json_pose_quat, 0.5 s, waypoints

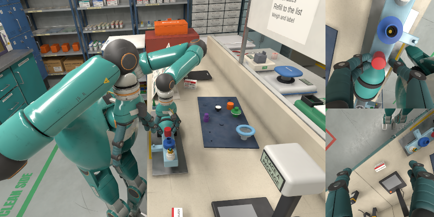R 384 -214 325, 0 0 -100, 0 100 0, 126, tips 0 -75 146, 12 74 147, -12 74 147. L 300 92 121, -1 3 -100, -63 -77 -1, 39, tips 0 29 146, 12 -27 146, -12 -27 147. Base. Camera 671 -517 694, -45 71 -54, 86 51 -5
{"right": {"position": [0.384, -0.214, 0.325], "rotation": [0.001, 0.000, -1.000, 0.001], "gripper": 0.126, "thumb": [0.000, -0.075, 0.146], "index": [0.012, 0.074, 0.147], "middle": [-0.012, 0.074, 0.147]}, "left": {"position": [0.300, 0.092, 0.121], "rotation": [0.010, -0.942, 0.335, 0.009], "gripper": 0.039, "thumb": [0.000, 0.029, 0.146], "index": [0.012, -0.027, 0.146], "middle": [-0.012, -0.027, 0.147]}, "base": [0.000, 0.000, 0.000]}

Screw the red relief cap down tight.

{"right": {"position": [0.384, -0.214, 0.324], "rotation": [0.000, -0.001, -1.000, -0.001]}, "left": {"position": [0.302, 0.091, 0.120], "rotation": [0.006, -0.985, -0.173, 0.011], "gripper": 0.040, "index": [0.012, -0.028, 0.147]}}
